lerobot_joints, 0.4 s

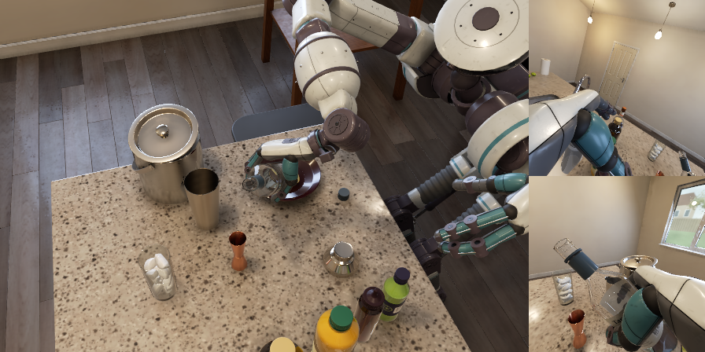R joints 154 13 -104 105 -113 94 -36, 759 125 192, 42 22 -88, 67 -73 14, 41, tips 21 23 151, 30 85 153, 7 85 154. L joints 55 82 42 126 81 -91 92, 522 457 448, 64 -50 -58, -68 -72 -12, 119, tips 21 13 152, 30 -130 154, 6 -130 154. Torso joints 323. Camera 975 824 1107, -19 -62 -76, -96 29 1
{"right_j1.pos": 153.8, "right_j2.pos": 12.8, "right_j3.pos": -103.6, "right_j4.pos": 104.8, "right_j5.pos": -112.7, "right_j6.pos": 93.6, "right_j7.pos": -35.7, "right_grip.pos": 35, "right_thumb_x.pos": 21.3, "right_thumb_y.pos": 23.2, "right_thumb_z.pos": 151.5, "right_index_x.pos": 30.0, "right_index_y.pos": 84.9, "right_index_z.pos": 152.5, "right_middle_x.pos": 6.7, "right_middle_y.pos": 84.9, "right_middle_z.pos": 154.2, "left_j1.pos": 55.0, "left_j2.pos": 81.8, "left_j3.pos": 42.0, "left_j4.pos": 126.2, "left_j5.pos": 81.2, "left_j6.pos": -90.8, "left_j7.pos": 92.1, "left_grip.pos": 100, "left_thumb_x.pos": 21.4, "left_thumb_y.pos": 13.5, "left_thumb_z.pos": 151.9, "left_index_x.pos": 29.9, "left_index_y.pos": -129.6, "left_index_z.pos": 153.6, "left_middle_x.pos": 5.8, "left_middle_y.pos": -130.1, "left_middle_z.pos": 154.5, "t1.pos": 323.0}

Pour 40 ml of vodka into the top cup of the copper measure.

{"right_j1.pos": 153.5, "right_j2.pos": 11.6, "right_j3.pos": -105.8, "right_j4.pos": 100.5, "right_j5.pos": -105.2, "right_j6.pos": 97.2, "right_j7.pos": -50.8, "right_grip.pos": 22, "right_thumb_x.pos": 24.8, "right_thumb_y.pos": 52.6, "right_thumb_z.pos": 146.2, "right_index_x.pos": 29.5, "right_index_y.pos": 65.7, "right_index_z.pos": 148.2, "right_middle_x.pos": 6.8, "right_middle_y.pos": 71.1, "right_middle_z.pos": 149.0, "left_j1.pos": 55.0, "left_j2.pos": 81.8, "left_j3.pos": 42.0, "left_j4.pos": 126.2, "left_j5.pos": 81.3, "left_j6.pos": -90.8, "left_j7.pos": 92.1, "left_grip.pos": 100, "left_thumb_x.pos": 21.4, "left_thumb_y.pos": 13.5, "left_thumb_z.pos": 151.9, "left_index_x.pos": 29.9, "left_index_y.pos": -129.5, "left_index_z.pos": 153.6, "left_middle_x.pos": 5.8, "left_middle_y.pos": -130.1, "left_middle_z.pos": 154.5, "t1.pos": 323.1}
